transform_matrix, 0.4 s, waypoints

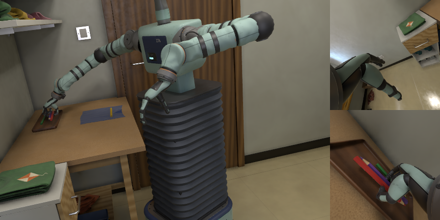R 470 -597 29, 0 -1 -100, 92 -39 0, 10, tips 14 23 90, 15 55 91, 5 37 54. L 408 384 225, 0 0 -100, -100 0 0, 81, tips 13 10 103, 18 -89 104, 3 -89 105. Base. Camera 904 1110 534, -56 -76 -32, -78 62 -11
right matrix: 0.390 0.921 -0.001 0.470 0.921 -0.390 -0.006 -0.597 -0.006 0.001 -1.000 0.029; gripper: 0.010; thumb: 0.014 0.023 0.090; index: 0.015 0.055 0.091; middle: 0.005 0.037 0.054
left matrix: -0.001 -1.000 -0.004 0.408 -1.000 0.001 -0.001 0.384 0.001 0.004 -1.000 0.225; gripper: 0.081; thumb: 0.013 0.010 0.103; index: 0.018 -0.089 0.104; middle: 0.003 -0.089 0.105
base: 0.000 0.000 0.000

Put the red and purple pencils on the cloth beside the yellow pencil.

right matrix: 0.407 0.910 -0.080 0.400 0.914 -0.406 0.029 -0.555 -0.006 -0.085 -0.996 0.036; gripper: 0.000; thumb: 0.014 0.027 0.089; index: 0.015 0.051 0.090; middle: 0.005 0.038 0.052
left matrix: -0.001 -1.000 -0.004 0.407 -1.000 0.001 -0.003 0.384 0.003 0.004 -1.000 0.225
